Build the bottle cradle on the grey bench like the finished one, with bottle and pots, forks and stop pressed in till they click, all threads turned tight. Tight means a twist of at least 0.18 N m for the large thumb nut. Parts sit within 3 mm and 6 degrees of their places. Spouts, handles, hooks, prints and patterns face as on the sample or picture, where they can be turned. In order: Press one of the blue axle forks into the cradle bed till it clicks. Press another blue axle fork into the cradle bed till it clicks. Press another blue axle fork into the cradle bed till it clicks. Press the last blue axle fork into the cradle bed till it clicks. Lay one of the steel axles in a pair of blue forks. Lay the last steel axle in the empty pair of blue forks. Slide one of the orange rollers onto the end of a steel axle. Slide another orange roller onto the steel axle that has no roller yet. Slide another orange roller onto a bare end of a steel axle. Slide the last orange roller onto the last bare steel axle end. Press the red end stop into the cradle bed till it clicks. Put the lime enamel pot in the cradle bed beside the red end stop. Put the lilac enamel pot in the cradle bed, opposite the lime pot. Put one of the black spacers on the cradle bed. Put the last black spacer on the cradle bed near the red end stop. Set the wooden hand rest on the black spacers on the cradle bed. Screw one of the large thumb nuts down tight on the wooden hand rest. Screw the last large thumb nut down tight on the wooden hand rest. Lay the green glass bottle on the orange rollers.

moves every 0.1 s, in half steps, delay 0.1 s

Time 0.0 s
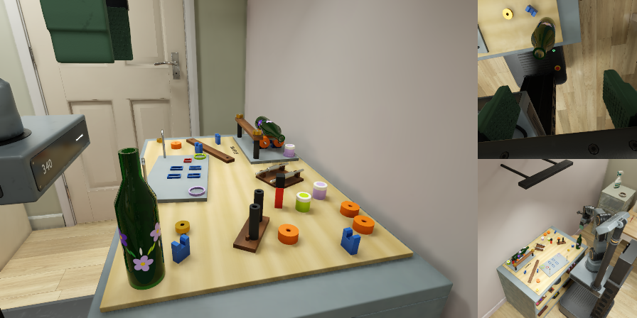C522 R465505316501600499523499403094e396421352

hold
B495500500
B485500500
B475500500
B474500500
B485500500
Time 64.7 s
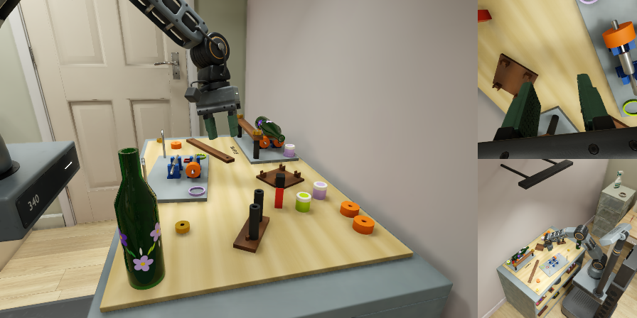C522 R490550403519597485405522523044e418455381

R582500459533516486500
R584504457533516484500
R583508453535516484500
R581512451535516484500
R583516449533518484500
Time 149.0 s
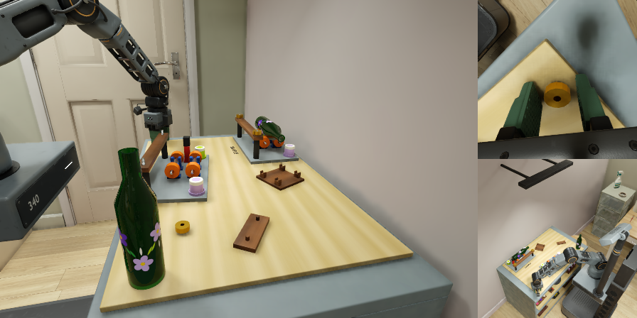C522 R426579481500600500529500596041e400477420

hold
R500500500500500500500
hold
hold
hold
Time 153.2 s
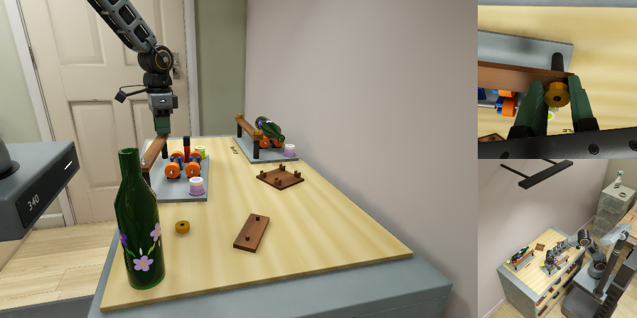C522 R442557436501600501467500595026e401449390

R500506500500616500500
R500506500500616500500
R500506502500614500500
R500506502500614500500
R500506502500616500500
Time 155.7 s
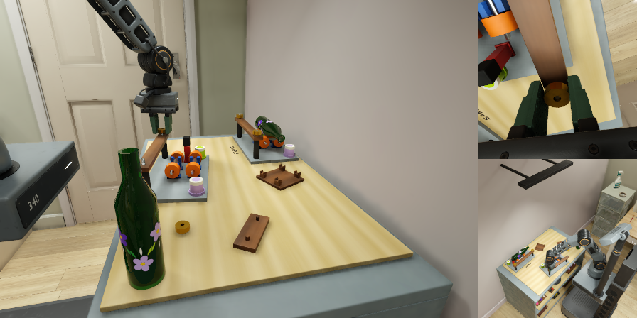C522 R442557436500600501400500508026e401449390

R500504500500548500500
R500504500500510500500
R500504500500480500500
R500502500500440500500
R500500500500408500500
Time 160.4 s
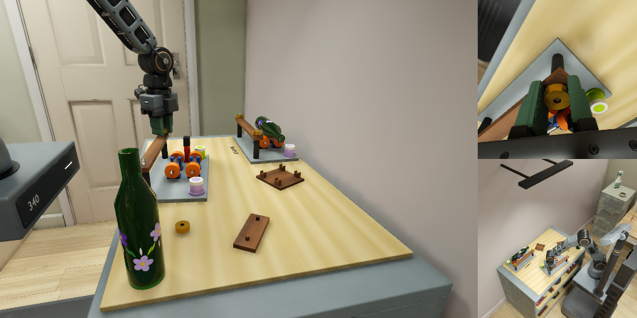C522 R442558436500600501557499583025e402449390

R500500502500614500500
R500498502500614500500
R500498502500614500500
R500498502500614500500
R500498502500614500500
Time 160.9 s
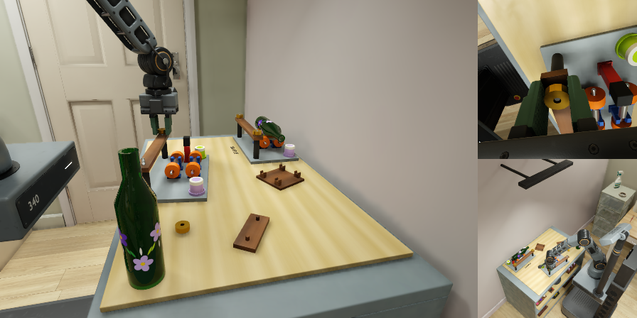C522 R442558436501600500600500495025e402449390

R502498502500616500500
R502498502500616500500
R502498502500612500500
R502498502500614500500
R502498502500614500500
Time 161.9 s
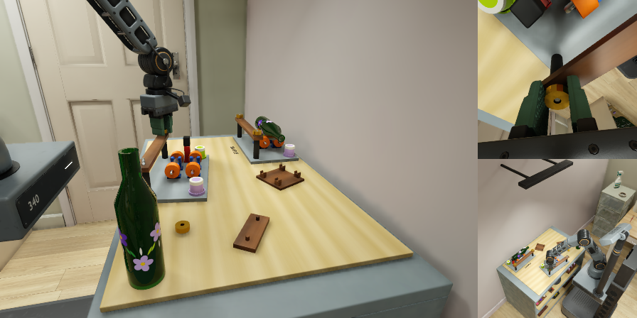C522 R442558436500600501449501414024e402449390

R500498500500614500500
R500498500500614500500
R500498502500614500500
R500498502500614500500
R502498500500610500510
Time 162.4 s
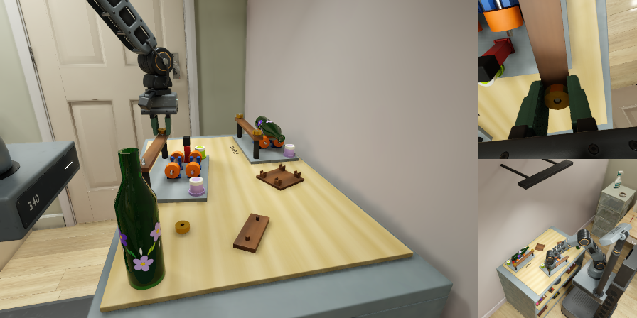C522 R442558436500600501400500499024e402449390

R502498500500580500508
R502498500500546500500
R500498500500508500500
R500498500500478500500
R500500500500440500500
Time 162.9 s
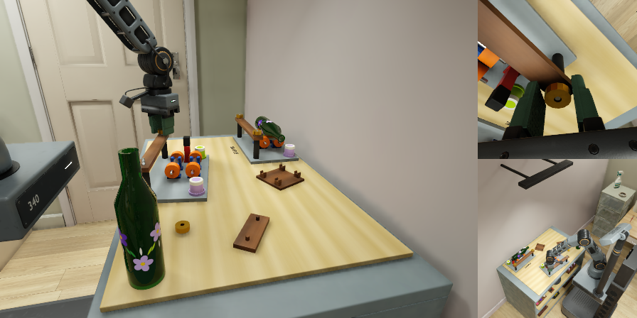C522 R442557436501600501409500542032e402449390

R500500500500408500500
R500500500500390500500
R500500500500388500500
R500500500500388500500
R500500500500386500500
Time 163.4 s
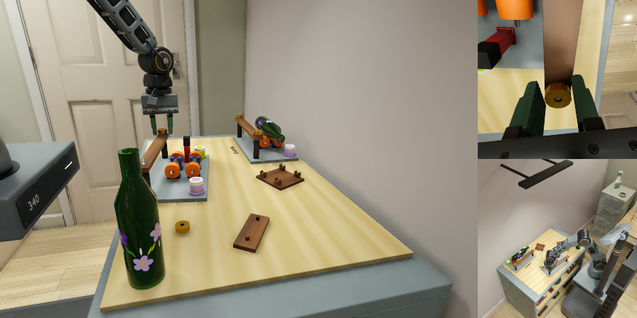C522 R442557436500600501408501460032e402449390

R500500500500388500500
R500500500500388500500
R500500500500386500500
R500500500500386498500
R500500500500388498500
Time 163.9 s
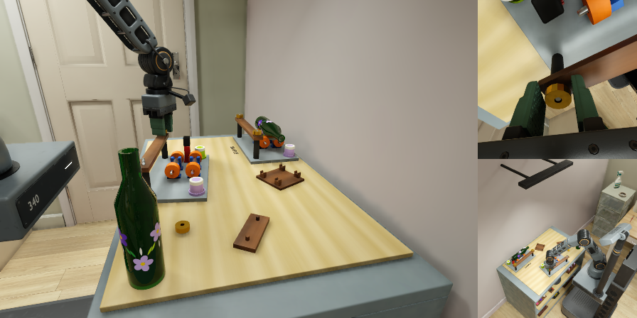C522 R442557436500600501486501401032e402449390

R500500500500388500500
R500500498500388500500
R500500498500388500500
R500498500500388500500
R500500500500388500500
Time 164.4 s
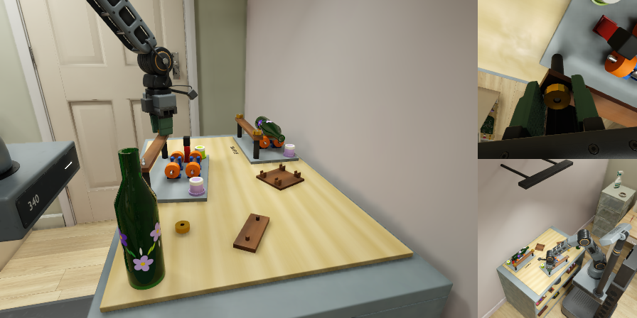C522 R442557436501600501576500435032e401449390

R500500500500386500500
R500500500500388500500
R500500500500386500500
R500500500500388500500
R500500500500388498500
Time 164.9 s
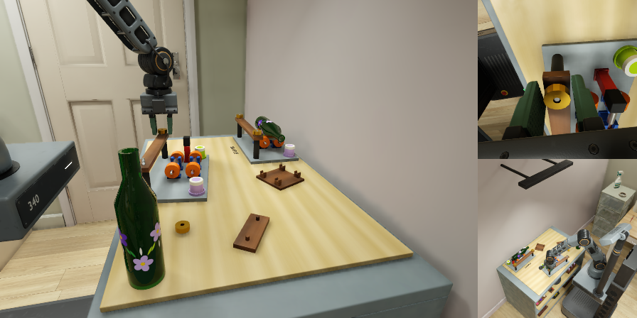C522 R442557436500600501595499531032e402449390

R500500500500388498500
R500500500500386500500
R500500500500388500500
R500500500500388500500
R500498500500388500500
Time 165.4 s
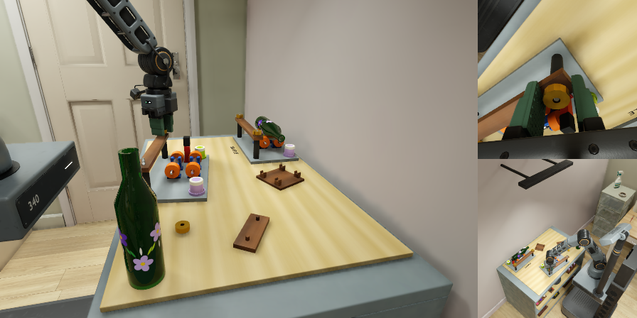C522 R442558436501600501525499597032e402449390

R500498500500388500500
R500500500500394500487
R500500500500424500500
R500500500500458500500
R500500500500484500500
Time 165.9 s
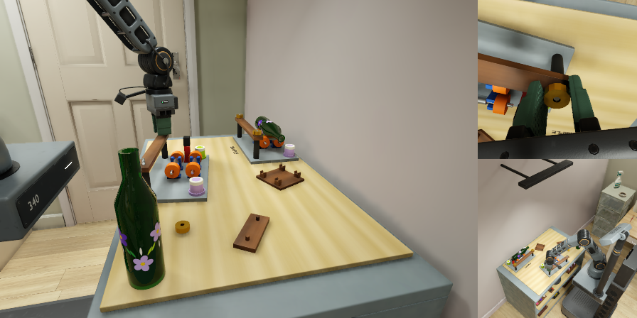C522 R442557436500600500444500583026e402449390

R500500500
hold
R500500500502500500493
R500500500500500500504
R500500500500500500500
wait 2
R500500500500546500500
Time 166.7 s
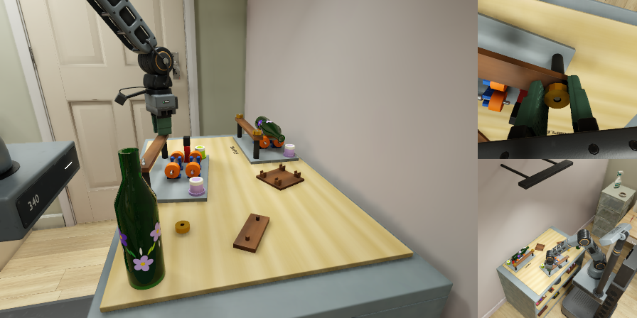C522 R442557436500600500441500581025e402449390

R500500500500590500500
R500500500500612500500
R500500500500612500500
R500500500500616500500
R500500500500614500500
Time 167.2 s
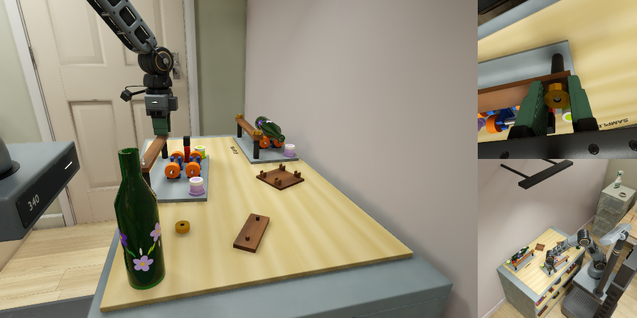C522 R442557436501600501508499600025e402449390

R500500500500616500500
R500500502500616500500
R500500502500614500500
R500500502500614500500
R500500502500614500500
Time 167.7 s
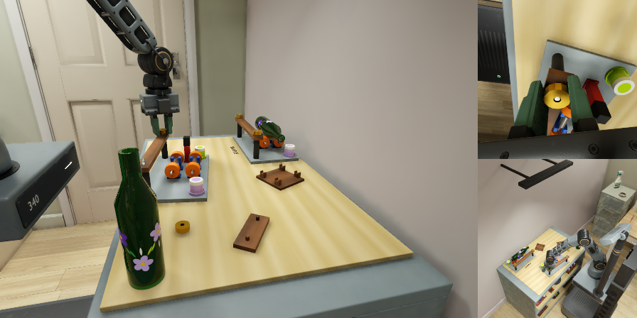C522 R442558436501600501594499535025e402449390

R500500502500614500500
R500500502500612500500
R502500502500616500500
R502498502500614500500
R502498502500614500500
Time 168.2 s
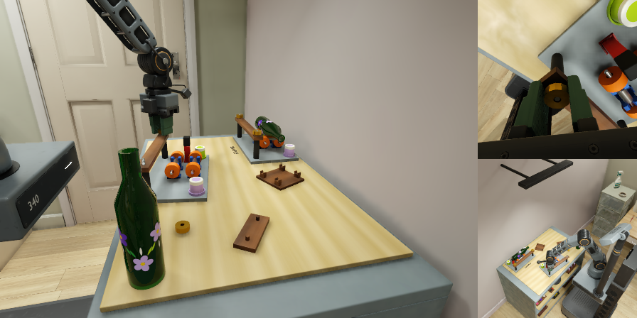C522 R442558436501600500584500446025e402449390

R502498502500614500500
R502498502500614500500
R502498502500614500500
R502498502500616498500
R502498500500616498500
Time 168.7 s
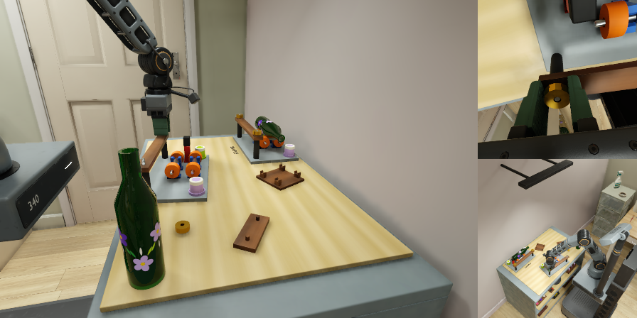C522 R442558436500600500499500400025e402450390

R502498500500614500500
R502498500500614500500
R502498500500614500500
R502498500500614500500
R502498500500614500500
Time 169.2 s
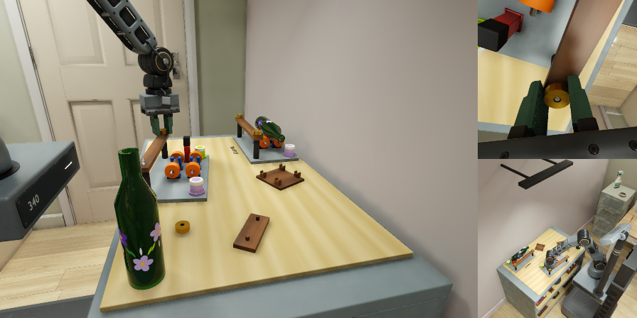C522 R442558436500600501413500450025e402449390

R502498500500614500500
R500498500500608500510
R500498500500580500507
R500498500500544500500
R500498500500510500500
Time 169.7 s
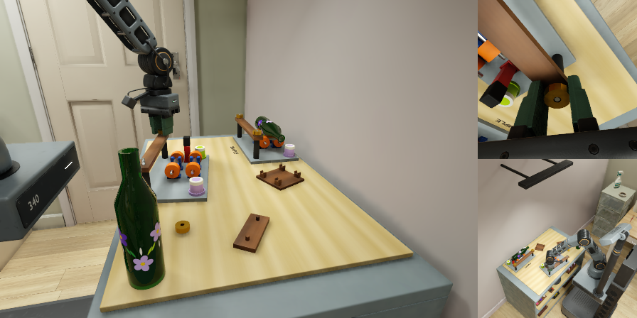C522 R442558436501600501408500539030e402449390

R500500500500480500500
R500500500500440500500
R500500500500406500500
R500500500500390500500
R500500498500388500500
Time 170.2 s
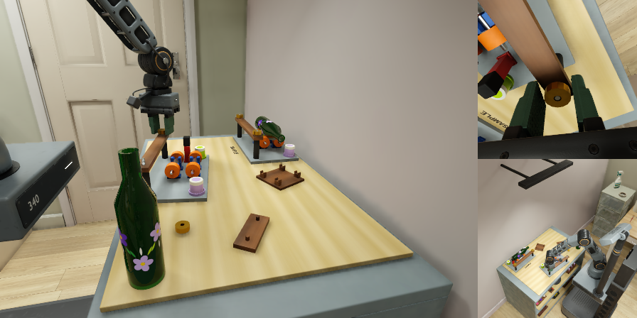C522 R442557436500600501400500509032e402449390

R500500498500388500500
R500500500500386500500
R500500500500388500500
R500500500500388500500
R500500500500388500500
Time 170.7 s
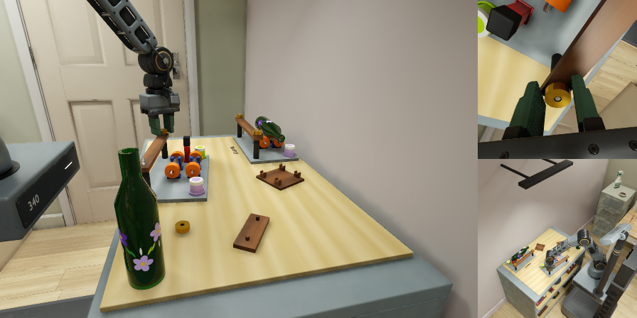C522 R442557436500600501440501420032e402449390

R500500500500388500500
R500500500500388500500
R500500500500388500500
R500500500500386500500
R500500500500388500500
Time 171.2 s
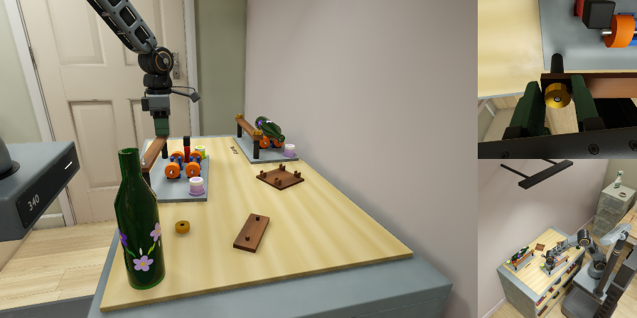C522 R442557436500600500535500406032e402449390

R500500500502388500500
R500500500502386500500
R502500500500388500500
R500500500500390500500
R500500500500388500500
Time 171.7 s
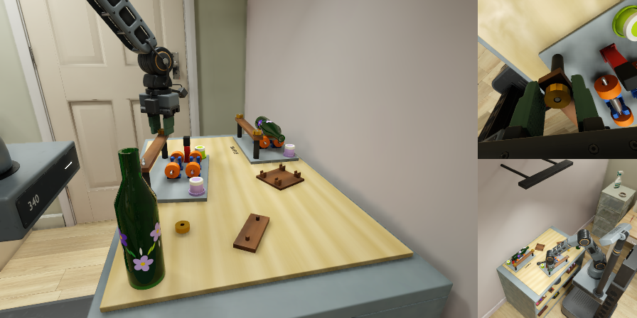C522 R442557436500600501598500480032e402449390

R500498498500388498500
R500500500500388498500
R500500500500388500500
R500500500500386500500
R500500500500386500500
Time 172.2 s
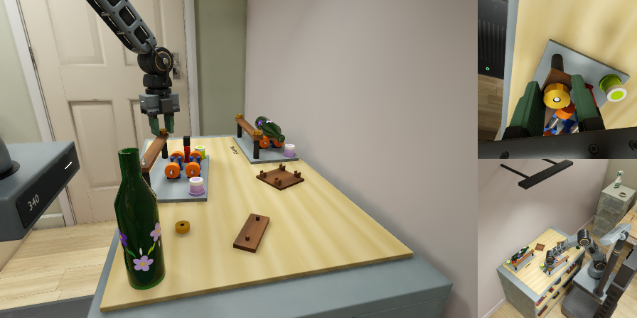C522 R442558436501600501569499572032e402449390

R500500500500388500500
R500500500500388500500
R500500500500388500500
R500500500500392500487
R500500500500422500500
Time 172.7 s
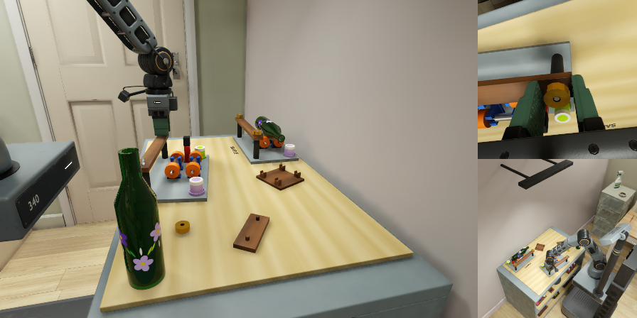C522 R442558436500600501466500594032e402450390

R500498500500458500500
hold
R500500500500496500500
hold
hold
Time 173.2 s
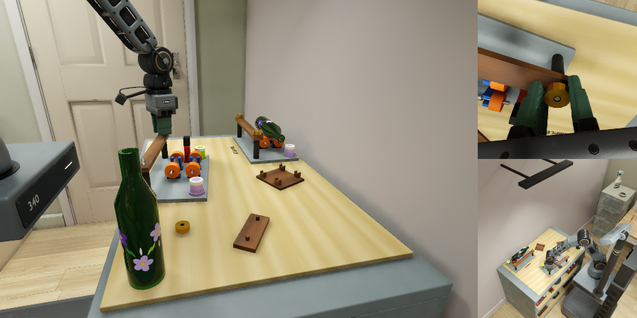C522 R442557436500600500441500580026e402449390

R500500500500500500493
hold
R500500500500500500504
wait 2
R500500500500546500500
R500500500500592500500
R500500500500612500500
R500500500500614500500
R500500500500614500500
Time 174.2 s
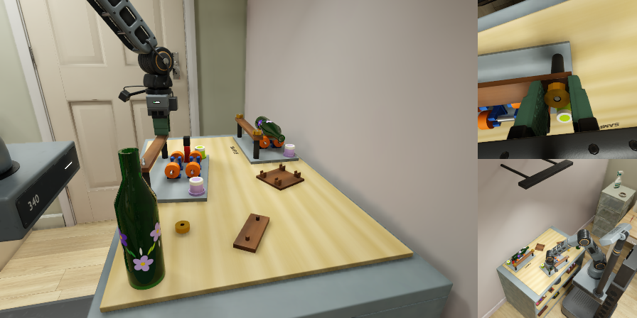C522 R442557436500600500498500600026e402449390

R500500500500614500500
R500500500500614500500
R500500500500614500500
R500500502500614500500
R500500502500614500500
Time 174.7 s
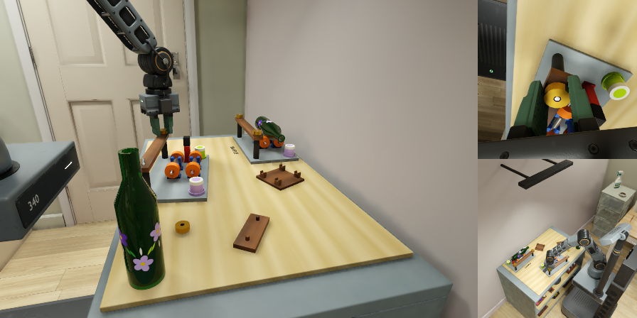C522 R442558436500600501585499553026e402449390

R500500502500614500500
R500500502500614500500
R500500502500612500500
R502498502500614500500
R502498502500616500500
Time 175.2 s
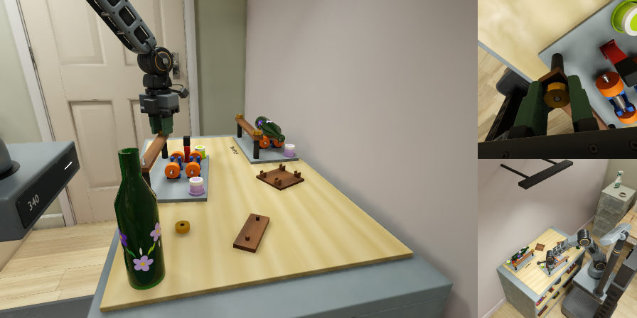C522 R442558436501600501585500447026e401449390

R502498502500616500500
R502498502500614500500
R502498502500614500500
R502498500500614500500
R502498500500614500500
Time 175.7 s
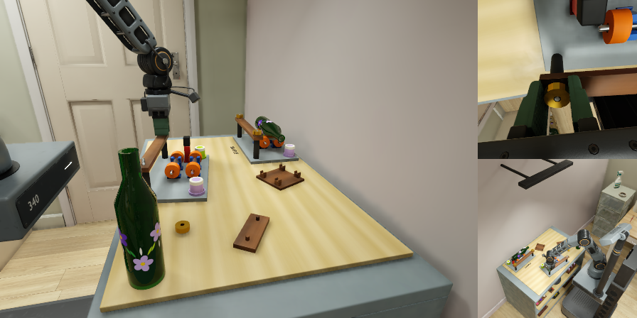C522 R442558436501600500508500400026e401449390

R502498500500614500500
R502498500500614500500
R502498500500614500500
R502498500500614500500
R502498500500616500500
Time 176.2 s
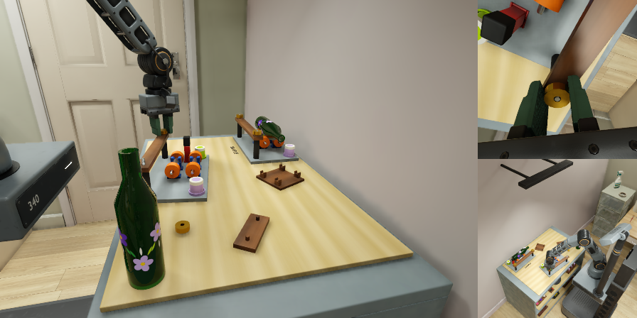C522 R442558436501600500419501441026e402449390

R502498500500614500500
R502498500500614500500
R500498500500608500510
R500498500500580500506
R500498500500546500500
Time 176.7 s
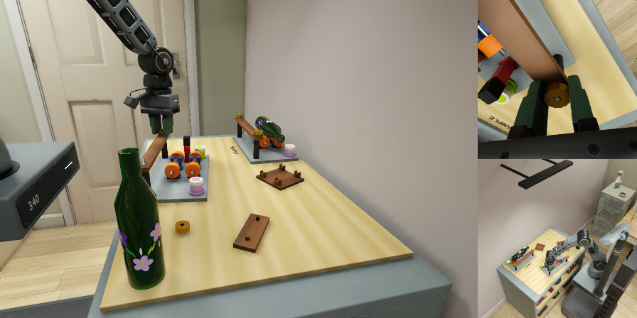C522 R442558436501600500406500534026e402450390

R500498500500510500500
R500498500500480500500
R500500500500440500500
R500500500500406500500
R500500500500390500500
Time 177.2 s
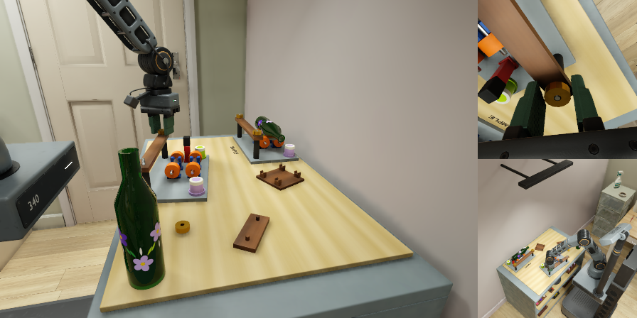C522 R442557436501600500400501509032e402449390

R500500500500388500500
R500500500500388500500
R500500498500388500500
R500500498500388500500
R500500500500386500500
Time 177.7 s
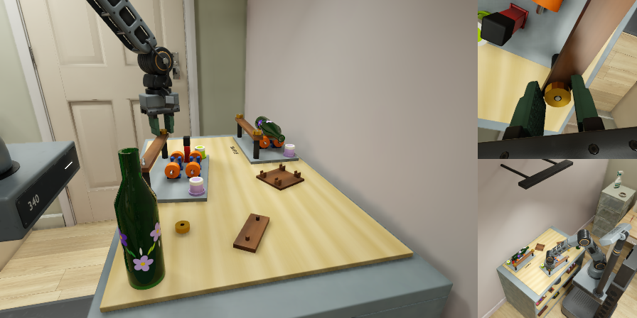C522 R442557436501600500432501427032e401449390

R500500500500388500500
R500500500500388500500
R500500500500386500500
R500500500500388500500
R500500500500388500500
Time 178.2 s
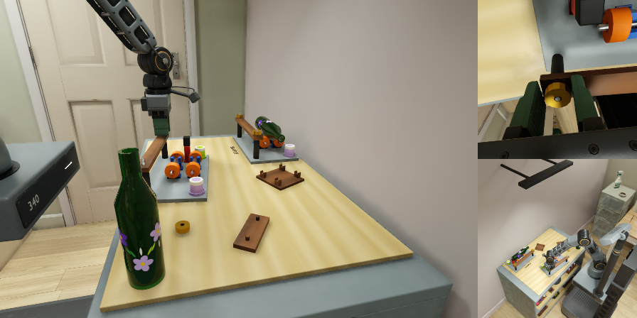C522 R442557436501600501526501403032e401449390

R500500498500388500500
R500500500500386500500
R500500500500388500500
R500500500498386500500
R500498500500388500500
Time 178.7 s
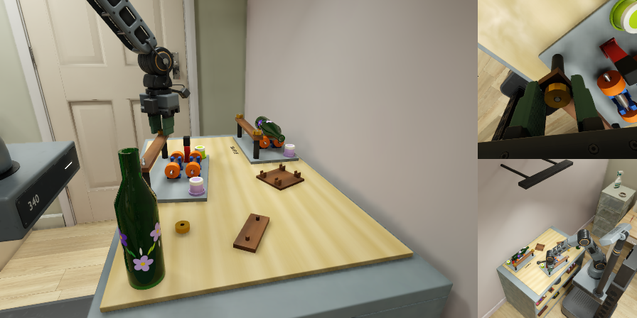C522 R442558436500600501596500471032e402449390

R500498500500388500500
R502500500500388498500
R500500500500388498500
R500500500500388500500
R500500500500388500500
